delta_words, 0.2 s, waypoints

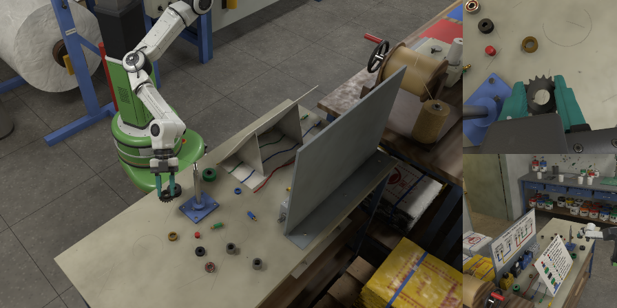R -232 1124 906, 5 74 -67, -100 0 -8, 35. Base. Camera 1231, 0 72 70, 100 0 0

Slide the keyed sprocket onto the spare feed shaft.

R up 3 away 2 ccw 1 close 34 B500500500
